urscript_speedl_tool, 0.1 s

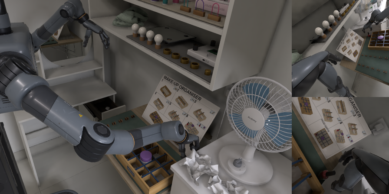R 242 771 756, 25 96 -15, 63 -5 78, 64, tips 17 7 124, 27 87 125, 6 87 125, -13 40 66. L -245 456 1214, 0 100 0, -100 0 0, 96, tips 17 13 122, 29 -106 123, 6 -107 125, -18 -107 121. Base. Camera 1669, 3 54 84, 100 -6 0

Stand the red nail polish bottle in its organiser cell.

speedl(in_tool([0.012, -0.005, 0.049, 0.01, 0.00, 0.04]), a=5) # right
rq_move(103) # right
set_thumb([0.000, 0.019, 0.000]) # right
set_index([-0.006, -0.024, 0.000]) # right
set_middle([0.000, -0.024, 0.000]) # right
set_ring([0.000, 0.000, 0.000]) # right
speedl(in_tool([0.000, 0.000, 0.000, 0.00, 0.00, 0.00]), a=5) # left
rq_move(0) # left
set_thumb([0.000, 0.000, 0.000]) # left
set_index([0.000, 0.000, 0.000]) # left
set_middle([0.000, 0.000, 0.000]) # left
set_ring([0.000, 0.000, 0.000]) # left
set_base([0.000, 0.000, 0.00])
